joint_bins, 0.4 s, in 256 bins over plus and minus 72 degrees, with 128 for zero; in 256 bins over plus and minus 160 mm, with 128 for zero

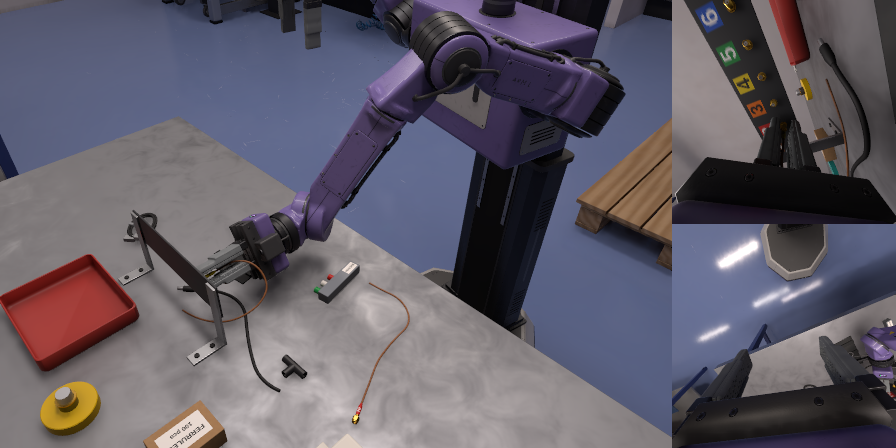R joints 154 42 61 107 97 118 -165, 392 -161 281, 0 0 -100, 0 100 0, 94. L joints 120 -10 12 88 -128 -76 -121, 722 168 78, 97 24 0, -13 51 -85, 15. Torso joints 665. Base. Camera 826 745 623, -38 -68 -63, -87 49 -1

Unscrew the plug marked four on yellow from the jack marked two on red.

128 128 128 128 128 128 128 255 128 129 129 128 127 128 127 3 128 128 128 128
